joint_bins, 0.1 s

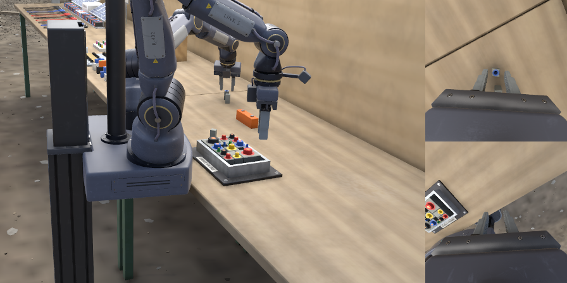R joints 17 -9 4 122 -21 63 13, 290 -321 1083, 0 0 -100, -30 -95 0, 33. L joints 42 58 -5 39 -22 52 31, 524 706 906, 13 31 -94, 92 -39 0, 37. Torso joints 575. Base. Camera -195 -1515 1534, 27 90 -35, 96 -27 5

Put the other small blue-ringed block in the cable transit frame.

128 128 128 128 128 128 128 77 128 128 128 128 128 127 128 30 128 128 128 128
